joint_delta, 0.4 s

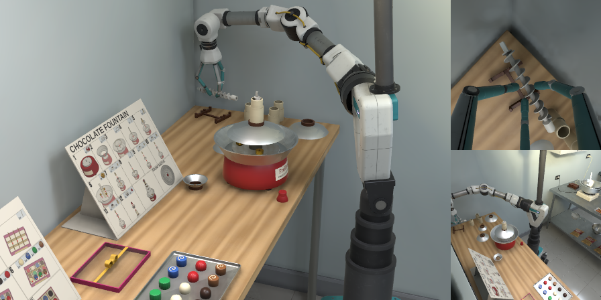R joints -43 122 19 46 -63 83 -22, 533 -709 98, -11 -16 -98, -99 10 9, 30, tips 0 -21 198, 21 12 200, -18 8 198. Torso joints 270. Base. Camera 433 1981 1078, 2 -91 -42, -100 -2 0

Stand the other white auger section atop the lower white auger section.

R505503498497500507498485t500504499i489493497m507500499 B500500500
